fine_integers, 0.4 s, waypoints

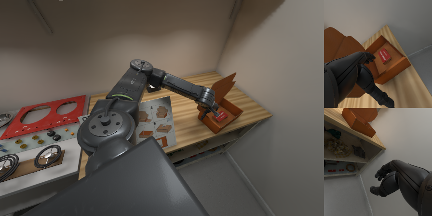R 415 -235 917, 19 8 -98, 90 40 21, 26, tips 13 20 104, 17 59 105, 4 58 105, -10 59 102, -23 61 92. L 548 232 996, 0 0 -100, -100 0 0, 81, tips 13 23 96, 18 -101 97, 3 -101 98, -10 -102 95, -23 -96 79. Base. Head 55 48. Camera 98 65 1491, 38 55 -74, 82 -57 0
41476,-23490,91673,16463,25281,2615,2568,1274,2015,10441,1728,5872,10490,367,5814,10548,-1030,5905,10199,-2306,6097,9191,54810,23165,99620,-22184,22225,-29,8060,1290,2290,9596,1803,-10134,9691,326,-10146,9798,-1031,-10217,9457,-2305,-9619,7943,0,0,0,9590,8367

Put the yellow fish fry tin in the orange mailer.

41481,-23517,91661,16468,25277,2619,2600,1305,1958,10432,1765,5860,10505,365,5828,10584,-1031,5900,10202,-2304,6139,9167,44482,27688,102548,-23697,21265,411,8060,1283,2300,9588,1800,-10140,9606,330,-10158,9794,-1025,-10218,9425,-2336,-9854,7692,-6,8,-1,9560,8374
